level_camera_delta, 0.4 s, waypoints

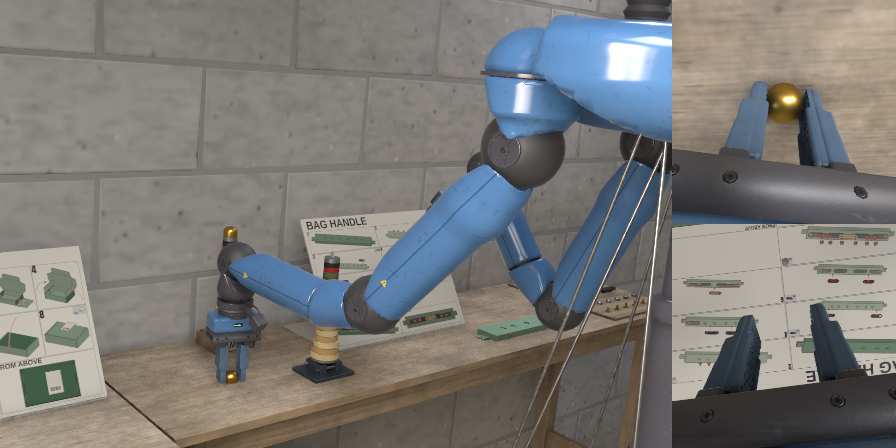R 232 380 1761, -42 81 41, -70 0 -71, 43. L -156 608 1466, 0 100 0, -90 -1 -44, 29. Base. Camera 622, 2 20 98, 100 -8 0

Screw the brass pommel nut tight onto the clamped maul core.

R500406500 L500405500500500500495 B500500500
